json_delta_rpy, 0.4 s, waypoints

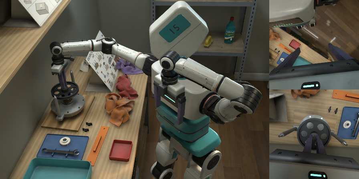R 415 -640 215, 0 0 -100, 76 65 0, 16. L 272 139 447, 0 0 -100, 0 100 0, 128. Base. Camera 951 866 1330, -46 -65 -61, -80 60 -4

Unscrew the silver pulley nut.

{"right": {"position": {"x": 0.1, "y": 0.0, "z": 0.8}, "rotation": {"roll": 0.0, "pitch": 0.0, "yaw": 53.4}, "grip": 0.09}, "left": {"position": {"x": -0.1, "y": 0.1, "z": 0.0}}}
